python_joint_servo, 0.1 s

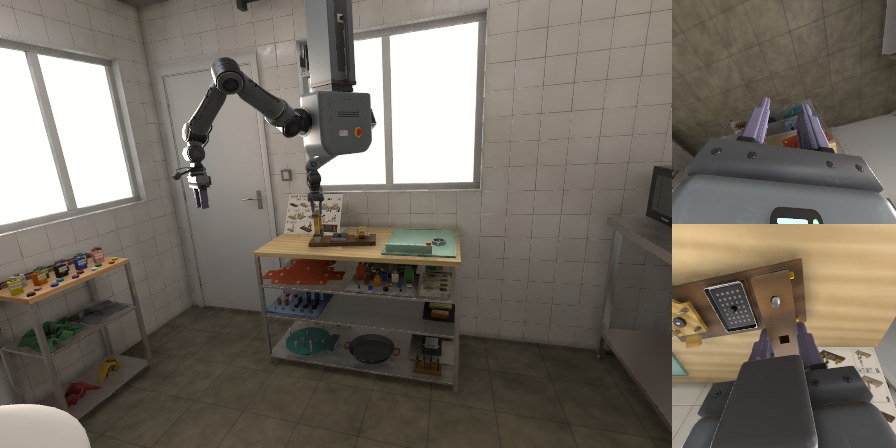R joints 69 33 -107 100 -65 -22 25, 385 -152 205, 0 0 -100, 76 65 0, 36. L joints 31 126 -71 118 -47 13 2, 169 620 416, 0 0 -100, 100 0 0, 40. Torso joints 763. Base. Camera -1230 1140 655, 72 -64 -25, -68 -73 -7
right.servo_j([1.205, 0.570, -1.864, 1.748, -1.132, -0.390, 0.429])
right.gripper.move(0.036)
left.servo_j([0.545, 2.201, -1.238, 2.052, -0.824, 0.224, 0.041])
left.gripper.move(0.040)
torso.move(0.763)
base.move(0.000, 0.000, 0.000)

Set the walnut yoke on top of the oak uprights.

right.gripper.move(0.046)
